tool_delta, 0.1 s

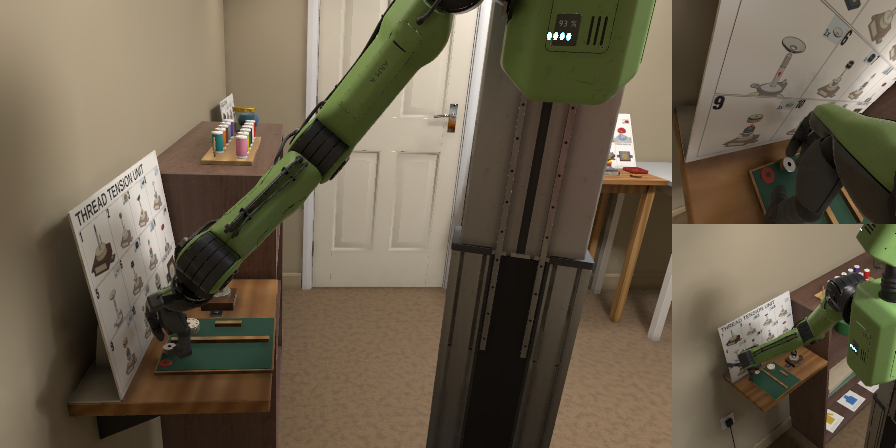R -260 477 695, -4 100 4, -72 -5 69, 25, tips 16 17 108, 17 69 108, 6 44 74, -10 40 66. Base. Camera 516, 1 34 94, 100 -4 0

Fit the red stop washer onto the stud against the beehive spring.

R503504499500501499490t501511499i500498500m500500500r500500499 B500500500
